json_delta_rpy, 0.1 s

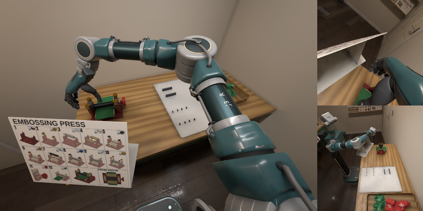R 540 161 1038, -1 -6 -100, -5 100 -5, 77, tips 15 0 124, 21 90 125, 4 94 125, -13 95 122, -28 93 108. Base. Head -17 47. Camera 131 -25 1392, 64 -20 -74, -29 -96 0

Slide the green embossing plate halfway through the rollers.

{"arm": {"position": {"x": -4.4, "y": 3.9, "z": 5.0}, "rotation": {"roll": -1.9, "pitch": 0.4, "yaw": -7.8}, "grip": 0.58, "thumb": {"thumb_x": 0.0, "thumb_y": 4.3, "thumb_z": 0.1}, "index": {"index_x": 0.0, "index_y": -4.2, "index_z": -0.2}, "middle": {"middle_x": 0.0, "middle_y": -3.8, "middle_z": 0.0}, "ring": {"ring_x": 0.0, "ring_y": -3.5, "ring_z": 0.0}, "little": {"little_x": 0.0, "little_y": -5.3, "little_z": -0.1}}}
